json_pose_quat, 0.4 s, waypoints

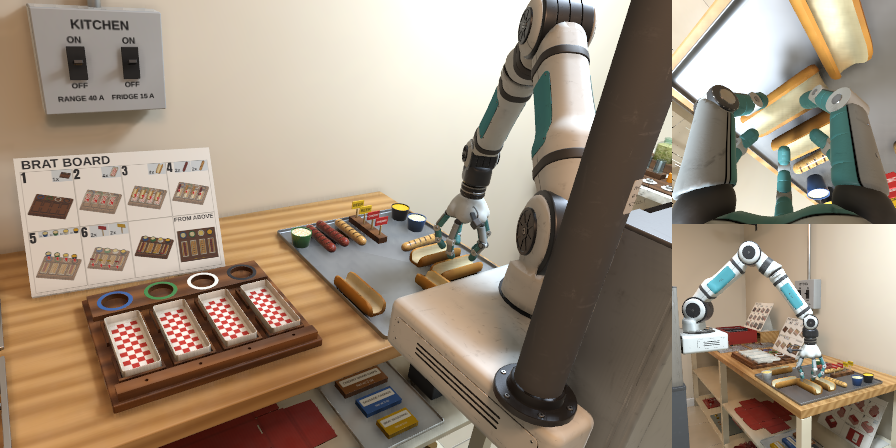R 495 -298 80, 0 0 -100, 100 0 0, 70, tips 0 -43 146, 41 -13 147, 25 35 146, -25 35 146, -41 -13 147. Base. Camera -286 631 688, 74 -51 -44, -53 -84 9
{"arm": {"position": [0.495, -0.298, 0.080], "rotation": [0.002, 0.708, 0.706, 0.001], "gripper": 0.070, "thumb": [0.000, -0.043, 0.146], "index": [0.041, -0.013, 0.147], "middle": [0.025, 0.035, 0.146], "ring": [-0.025, 0.035, 0.146], "little": [-0.041, -0.013, 0.147]}, "base": [0.000, 0.000, 0.000]}

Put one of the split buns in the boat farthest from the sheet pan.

{"arm": {"position": [0.493, -0.298, 0.037], "rotation": [-0.003, 0.711, 0.703, 0.001], "index": [0.041, -0.014, 0.147], "little": [-0.040, -0.014, 0.147]}}
